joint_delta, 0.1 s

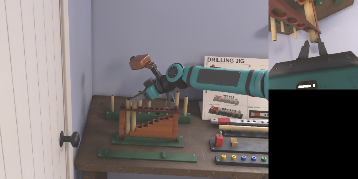R joints 28 3 102 36 31 -46, 779 -312 200, 78 -8 -62, 11 99 0, 27. Camera 376 1211 1008, 23 -87 -44, -96 -28 3

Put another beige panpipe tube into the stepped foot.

R523496480486538503503
